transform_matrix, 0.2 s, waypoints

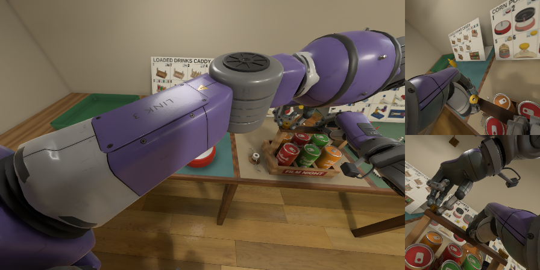R 644 -134 188, 63 28 -72, 66 31 69, 0, tips 16 52 121, 25 55 126, 6 55 126, -10 42 59. L 605 -34 199, 0 -1 -100, -26 -97 1, 19, tips 15 -29 125, 24 -63 126, 7 -63 126, -10 -40 65. Base. Head 29 44. Camera 174 40 474, 63 35 -69, 49 -87 0
right matrix: -0.414 0.655 0.632 0.644 0.910 0.305 0.280 -0.134 -0.009 0.691 -0.723 0.188; gripper: 0.000; thumb: 0.016 0.052 0.121; index: 0.025 0.055 0.126; middle: 0.006 0.055 0.126; ring: -0.010 0.042 0.059
left matrix: 0.966 -0.258 -0.004 0.605 -0.258 -0.966 -0.010 -0.034 -0.002 0.011 -1.000 0.199; gripper: 0.019; thumb: 0.015 -0.029 0.125; index: 0.024 -0.063 0.126; middle: 0.007 -0.063 0.126; ring: -0.010 -0.040 0.065
base: 0.000 0.000 0.000
head: 0.507 0.766

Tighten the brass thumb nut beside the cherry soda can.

right matrix: -0.413 0.674 0.612 0.646 0.911 0.308 0.275 -0.133 -0.003 0.671 -0.741 0.175; thumb: 0.016 0.049 0.122; index: 0.024 0.050 0.125; middle: 0.006 0.048 0.124
left matrix: 0.884 -0.467 -0.010 0.606 -0.467 -0.884 -0.010 -0.034 -0.004 0.014 -1.000 0.197; gripper: 0.002; thumb: 0.016 -0.043 0.120; index: 0.023 -0.053 0.123; middle: 0.006 -0.057 0.123; ring: -0.010 -0.040 0.062
head: 0.504 0.766
